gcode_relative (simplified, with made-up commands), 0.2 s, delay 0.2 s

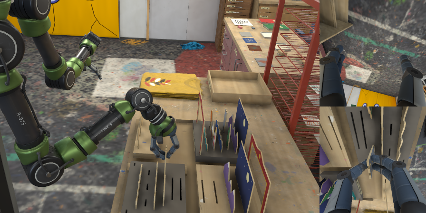R 522 -74 140, 10 0 -100, -97 20 -10, 0, tips 0 -12 146, 12 4 144, -12 4 145. L 231 719 90, 10 22 -97, -99 -3 -11, 126, tips 0 75 145, 12 -74 147, -12 -74 147. Camera 325 -986 845, 16 86 -48, 99 -17 4

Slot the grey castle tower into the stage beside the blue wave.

T1 G91 G1 X-0.1 Y0.0 Z-4.5
